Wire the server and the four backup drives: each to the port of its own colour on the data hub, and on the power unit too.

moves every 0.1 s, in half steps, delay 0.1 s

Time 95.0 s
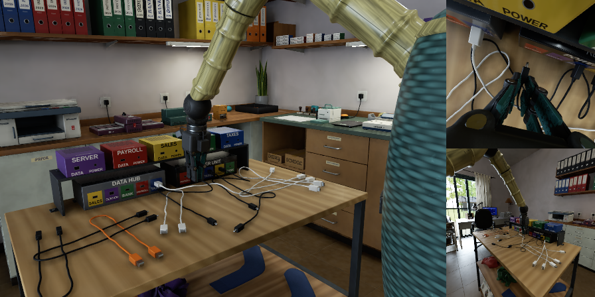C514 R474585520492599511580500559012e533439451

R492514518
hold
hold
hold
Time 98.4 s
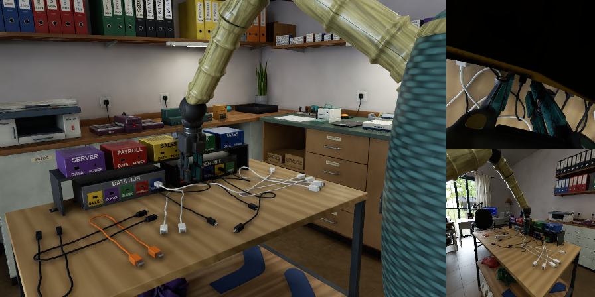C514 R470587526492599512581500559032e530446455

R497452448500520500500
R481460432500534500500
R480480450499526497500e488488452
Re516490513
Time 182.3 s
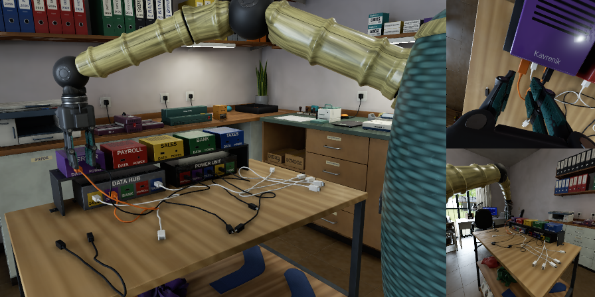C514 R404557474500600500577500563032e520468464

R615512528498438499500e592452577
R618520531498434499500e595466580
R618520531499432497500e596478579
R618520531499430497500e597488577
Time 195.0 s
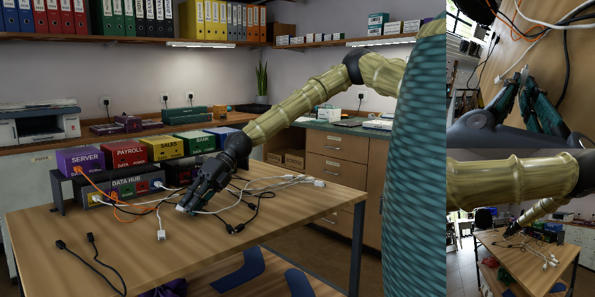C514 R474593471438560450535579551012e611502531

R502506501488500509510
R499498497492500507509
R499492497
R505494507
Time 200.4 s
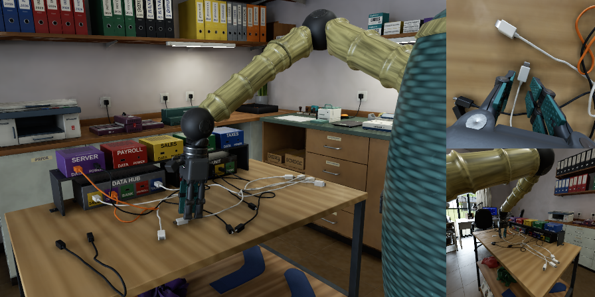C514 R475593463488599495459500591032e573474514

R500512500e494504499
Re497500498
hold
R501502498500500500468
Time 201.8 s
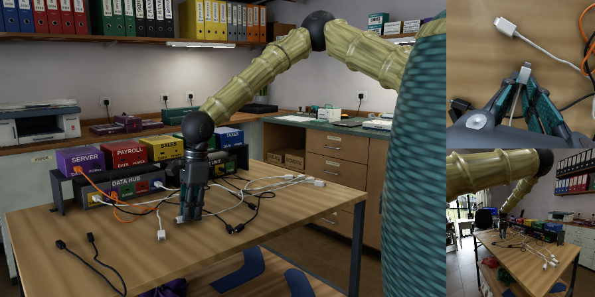C514 R475593463487599495459500591017e573475514

R488418525500524500500e530468496
R480412544501538498500e530460492
R474416559501552498500
R467424564500562500500
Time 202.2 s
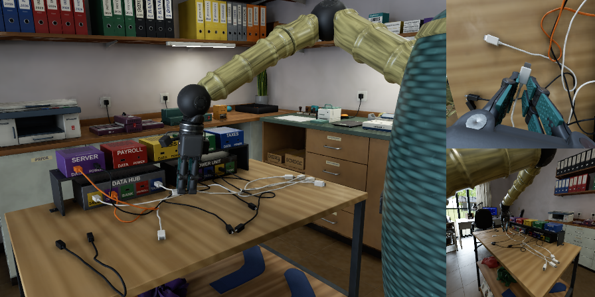C514 R472575470487599498482500598017e579467513

R462436564500568500500e498462478
R453468559501570498500e472476475
R444506551502570501500e449486469
R437542538502570501500e427500466
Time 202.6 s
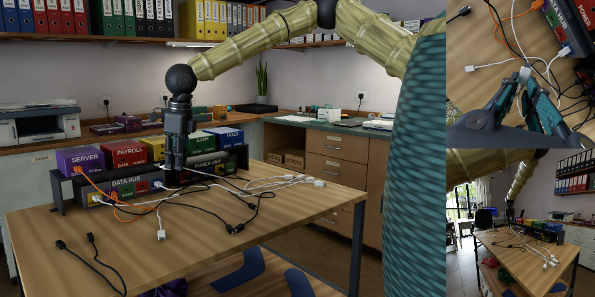C514 R463565484488599504534501594017e578460509

R437564531502568501500e414514466
R438570529502558501500e415524468
R444568531502548501500e424532476
R454558534502532501500e442536486
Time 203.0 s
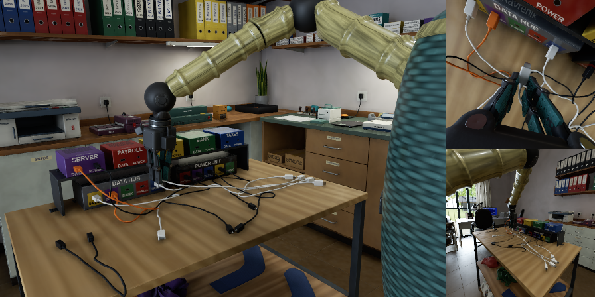C514 R449578492491599509573500568017e561463502

R463546534502516501500e459538495
R471534532502506501500
R479526525
R489514512
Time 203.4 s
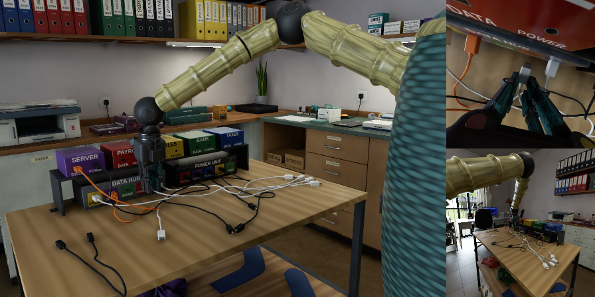C514 R441587499493599511581500558017e551471500

hold
R500500500
hold
R500500500
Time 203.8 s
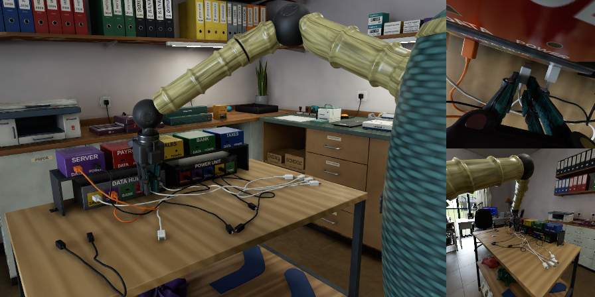C514 R440588500492599511581500559017e549472500

hold
hold
R503498499
hold
hold
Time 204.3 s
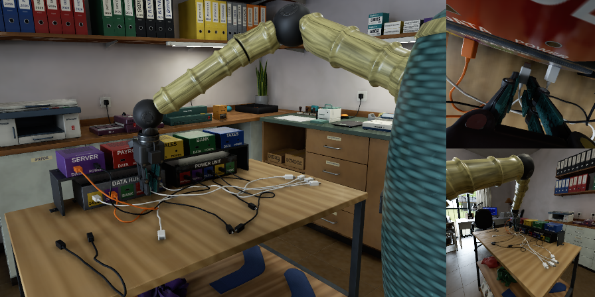C514 R440588500492599511581500559017e550472500

hold
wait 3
R494498503
R491498509499500502500
R491498509
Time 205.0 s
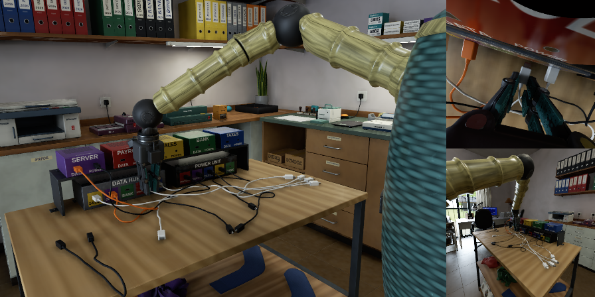C514 R440588501492599511581500559017e549472500

R492498509
R493498508
R493498508
hold
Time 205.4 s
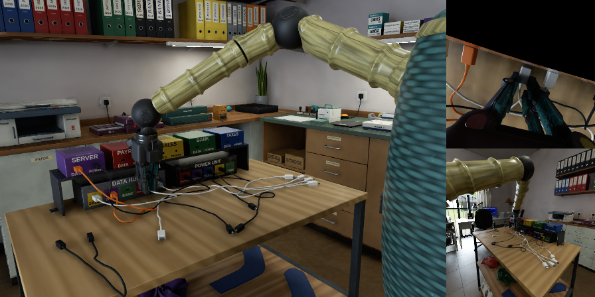C514 R438588503492599510581500559017e549474500

hold
hold
R492500509
R490500513
R488500516
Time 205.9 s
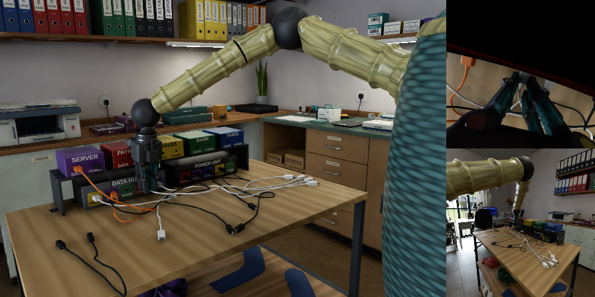C514 R438588503492599510581500559017e548474500

R489500515
R489500515
hold
hold
R493500508e503502502
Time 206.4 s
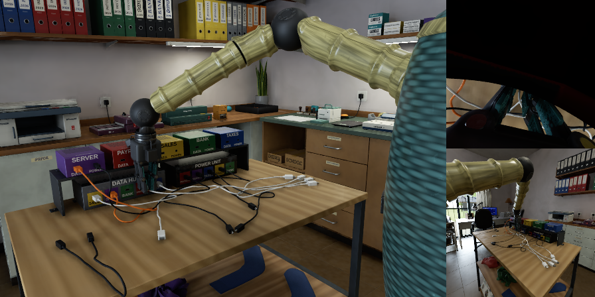C514 R437588504493599510581500559017e548475500

R498500503503500502515e505500503
R499500502e503498502
Re502498501
hold
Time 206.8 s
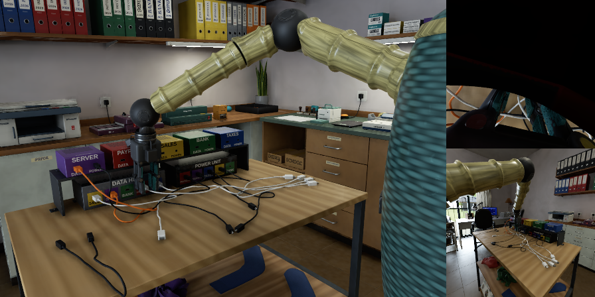C514 R437588504492599511581500558032e548475501

R501494498
R503474495
R505450491
R509430489
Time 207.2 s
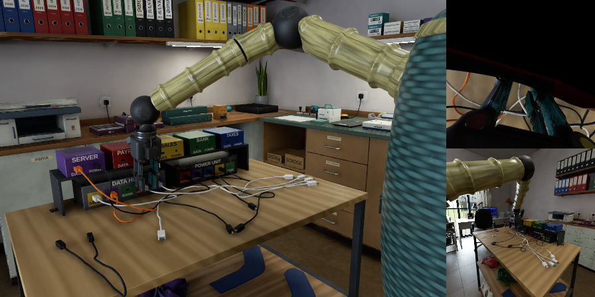C514 R438584504492599511581500559032e549474500

R511418485e528458495
R512414486e531460497
R519418490498504499500
R545432498500514500500
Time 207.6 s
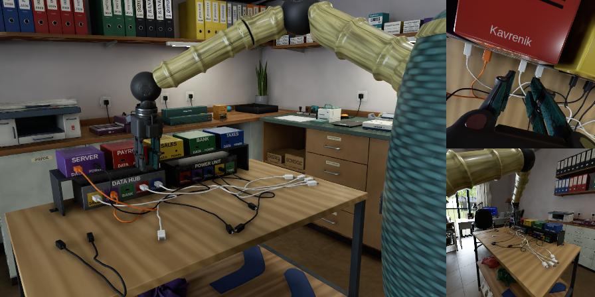C514 R440566501492599511581500558032e555464499

R573450509500526500526
R597482522500534500500e576460515
R611510530500540500500e581470520
R615524532499542497500e579474519
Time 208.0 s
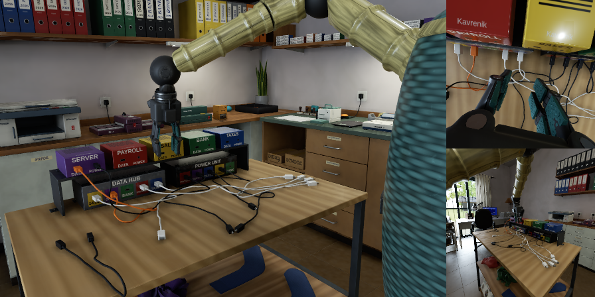C514 R458559504493599513592501540057e569453500

R615524532499544497500e576476515
R615524532501544498500e577478511
R617524533501542498500e576480508
R615522532501542498500e576482508
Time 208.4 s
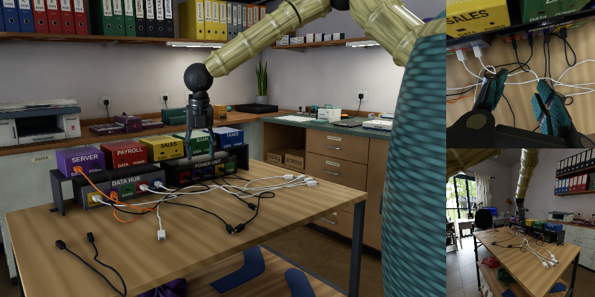C514 R483564511498599514600501508058e587448503

R615522532501544498500e574484507
R615524532501544498500e573488504
R615524532499542497500e574490503
R615524532499542497500e575492501
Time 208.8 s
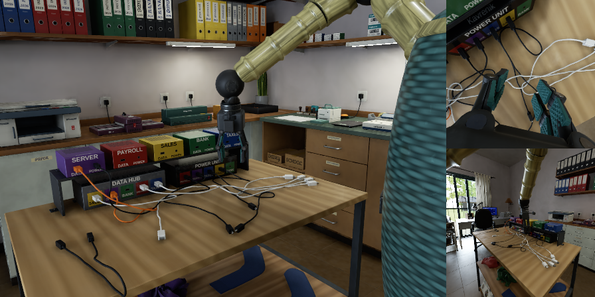C514 R509569518502599514597501476058e604444505

R617522533501544498500e573494500
R617522533501544498500e574496498
R615522532501542498500e573498497
R615524532502542497500e570500493
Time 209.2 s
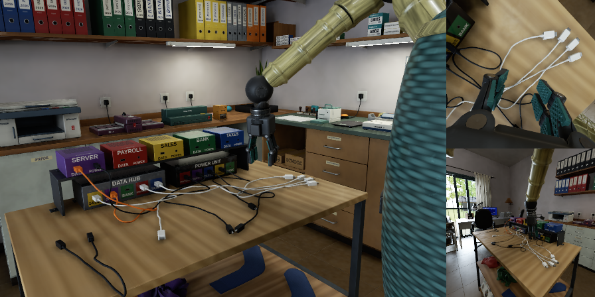C514 R535574525507599512584501446058e622443505

R614522534502542497500e567500491
R609522531499542497500e563500489
R601520529499538497500e556498490
R580516522502530497500e542498491
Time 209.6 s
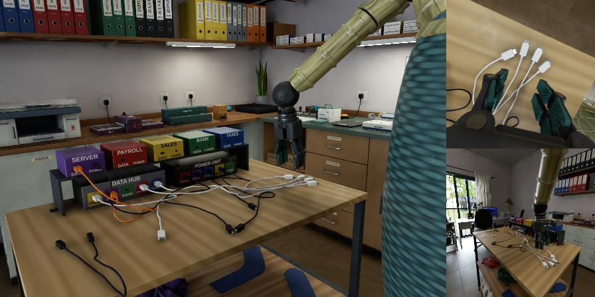C514 R559580532511599509563500422058e639444503

R556510515502522497500
R527504508
hold
hold
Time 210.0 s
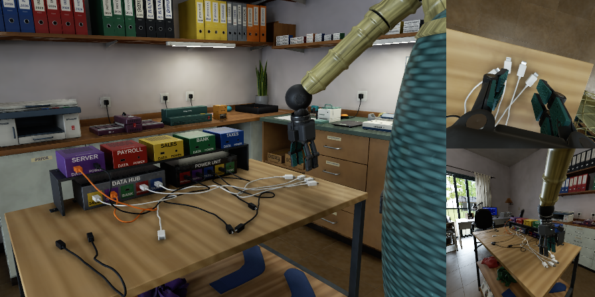C514 R569582535513599508552500415058e646444502

R500500500
hold
hold
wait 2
R514510508499500502466e494494494
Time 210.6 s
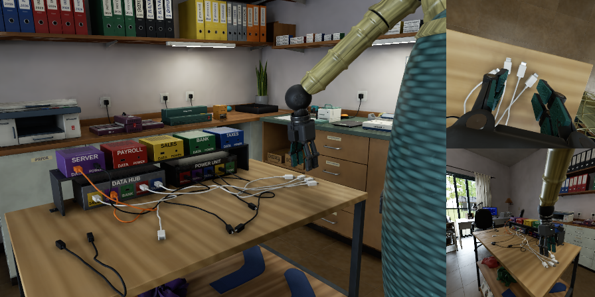C514 R569582535513599508552500415058e645443502

R527520517498500503500e487486490
R534526521498500503500e486486492
R536528522498500503500e484490496
R529530518e474490497
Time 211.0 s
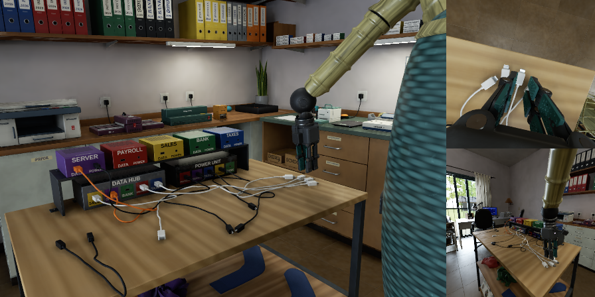C514 R574586538512599507553500415024e643441501

R520530513e463492500
R510528506500500500500e468500505
R500526500e476506510
R489520491e476506510
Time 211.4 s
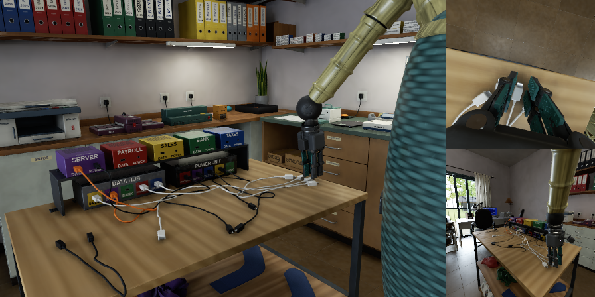C514 R579592542511599506553500415024e637440501

R478510486e474502506
R471504482e473498503
R468500480e474496501
R469500478e473496499
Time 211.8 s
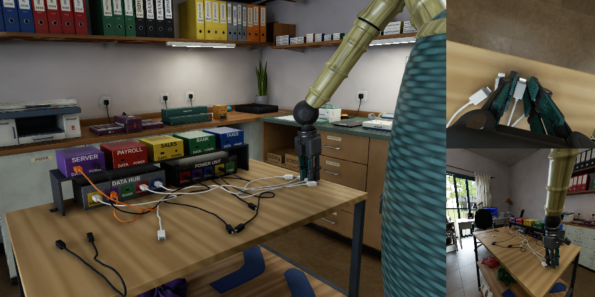C514 R575596539511599506553500415024e631441503

R473500483e476496498
R484500488500500500476e487500499
hold
hold
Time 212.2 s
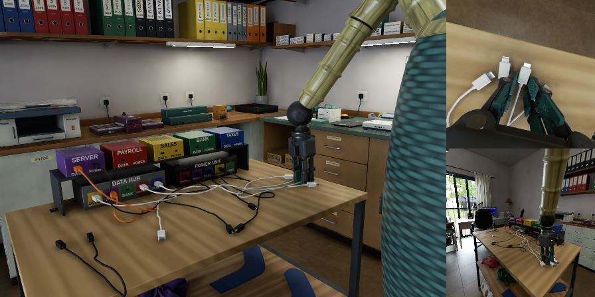C514 R569596536511599506553500415020e626440502

R500500500
hold
hold
hold
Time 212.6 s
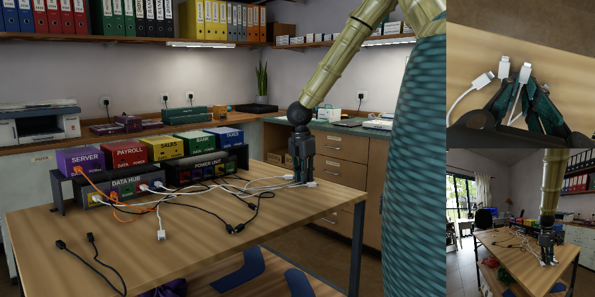C514 R569596536511599506552500415017e626440502

hold
R499478497
R498452495500496500500e531478478
R497426480500488500500e547466465
R497410464500478500500e554458452
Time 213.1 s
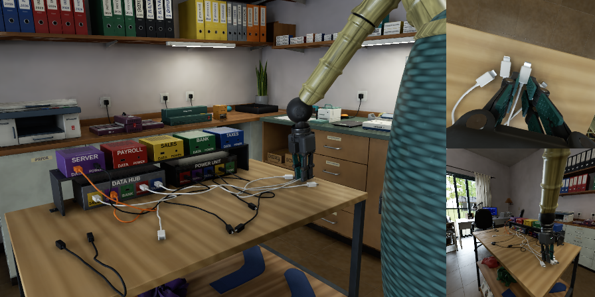C514 R569591535510599506553500415017e629438500

R492406445501466498500e555454446
R484410429501458498500
R476428429498456499500e512450438
R467444436498458499500e458434424
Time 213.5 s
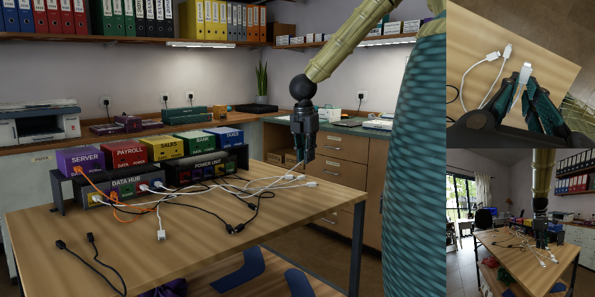C514 R567571524508599510572501431017e641428488

R454454440498458499500e430430420
R431458434500452500500e449458448
R416466428500448500500e472488484
R410474431500448500500e475502504
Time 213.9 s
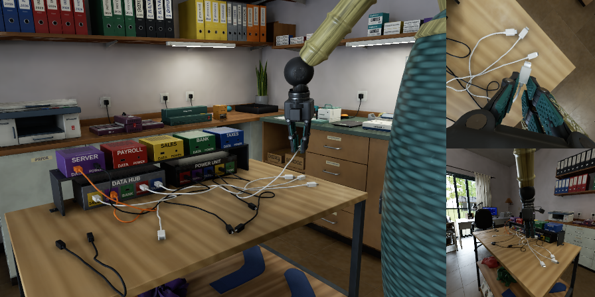C514 R557560510505599512591500459017e630415473

R403478432499448502500e472506514
R400478428499446502500e465508517
R400478428499446502500e460510519
R399480434499450502500e451514518
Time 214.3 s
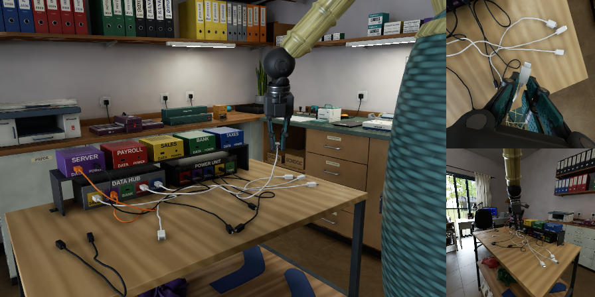C514 R536554495501599514600500498017e623415474

R395488441497454501500e438516520
R390500450497460501500e422520521
R385512461499468502500e407524519
R382524473499476502500e396530518
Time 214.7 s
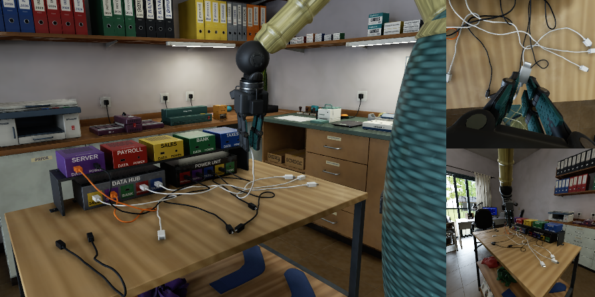C514 R514551482496599514595499532017e608418477

R382532482499482502500e392534513
R382536486501484503500e392538508
R383536487501484503500
R384536486501484503500
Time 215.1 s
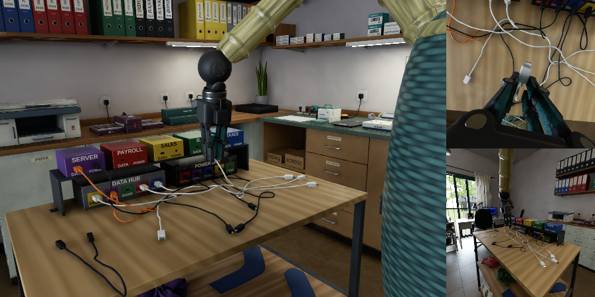C514 R488557477495599513589499546017e584425479

R382538489500486504500e402552503
R385542497500488504500e407560507
R389548509501490503500e409564507
R396554522e414570507
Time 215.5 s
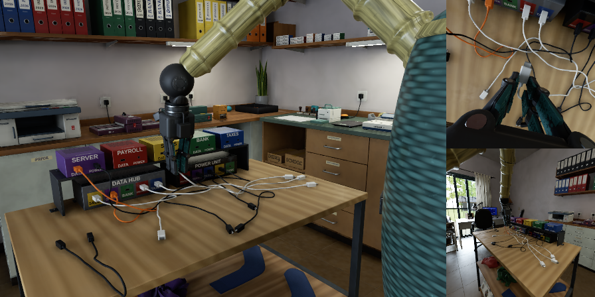C514 R463565475492599512583499556017e562436479

R403556535501498503500e423574510
R412558542e432574510
R426556546e441570511
R441550545e455562511
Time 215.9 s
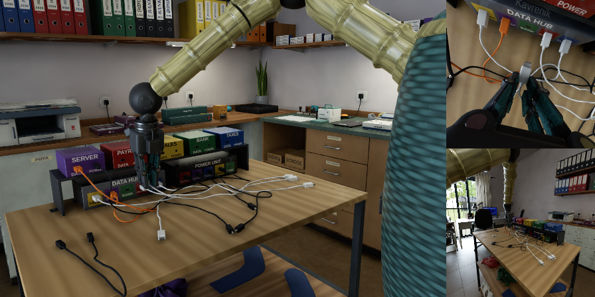C514 R442577482492599512581499558017e545452481

R453542543e466554511
R467536539e476544510
R479528529e484532507
R491514516e493516505
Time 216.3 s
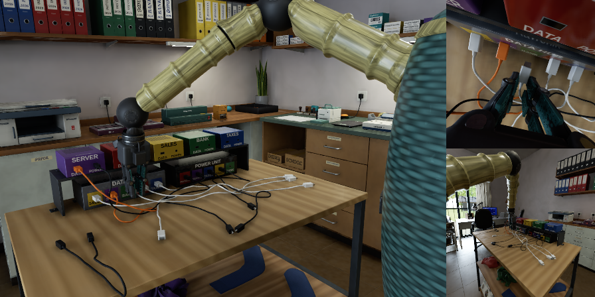C514 R431586491491599512581500558017e537464484

hold
R500500500
hold
hold
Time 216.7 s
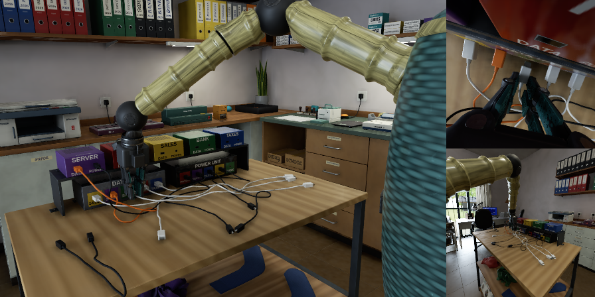C514 R430588493491599513581500558017e536466484

hold
hold
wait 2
R498498503498500499500
R493494508497498498500
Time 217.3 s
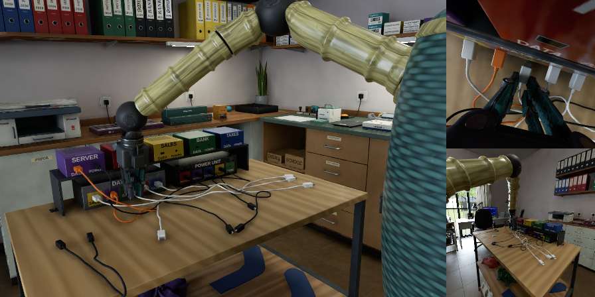C514 R430588493491599513581500558017e536466484

R492496509
R493498508
R494500506
R493500508
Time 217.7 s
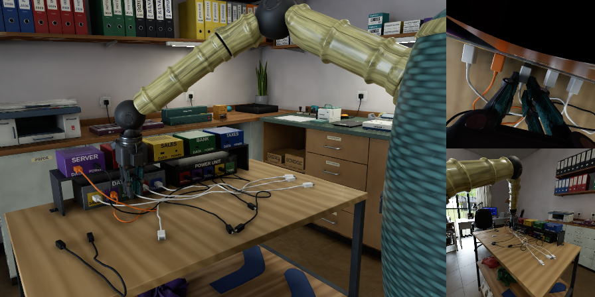C514 R429588495492599511581500559017e536468486

hold
R494500506
hold
hold
R492500509
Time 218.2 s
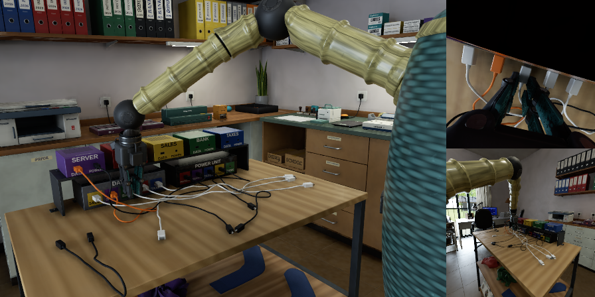C514 R428588495493599510581500559017e536469486

R490500513
R487500516
R486500517
R489500515
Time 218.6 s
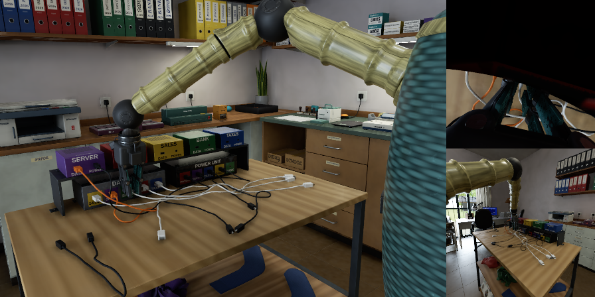C514 R427588496493599510581500559017e535470486

hold
R489500515503500504500
hold
R490500513
R493500508
R498500503503500504515
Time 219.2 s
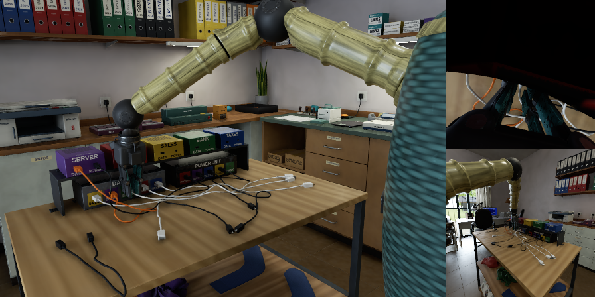C514 R427588496493599510581500558017e535470486

R499500502
hold
hold
R501496498
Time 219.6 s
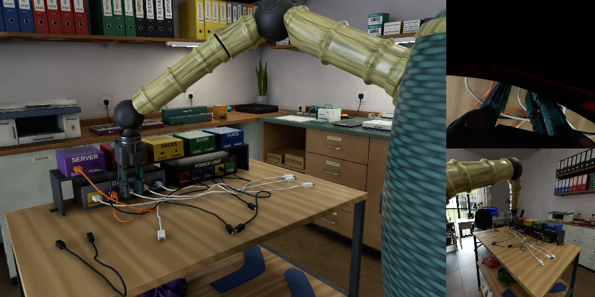C514 R427588497492599511581501558032e535469486

R503474495e511488501
R505448491e519474499
R509426489e524460495
R511414485e527452492
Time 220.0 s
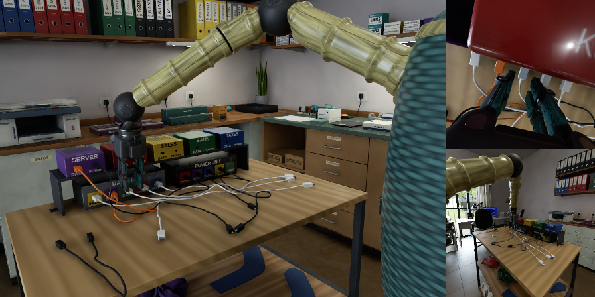C514 R428580495491599511581501558032e538466486

R512412482500494500500e531452494
R514418478499484497500e533458498
R519432467497462496500e540470511
R524450456497440496500e544484524
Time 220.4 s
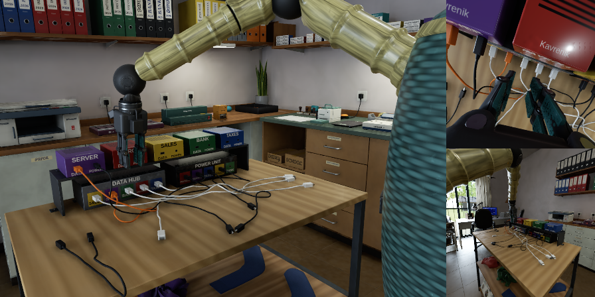C514 R431561491491599510575500566032e545456485

R527472451497428496500e541500532
R528486454497424496500e533510535
R525498455497424496500e526518535
R524502454497424496500e519522531
